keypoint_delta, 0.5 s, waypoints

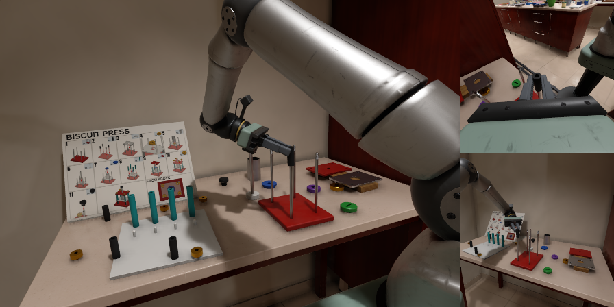R 138 172 686, 86 37 -35, -37 0 -93, 16. Base. Camera 387, -1 24 97, 100 6 0

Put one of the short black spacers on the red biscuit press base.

R503600499491508487502508515 B500500500
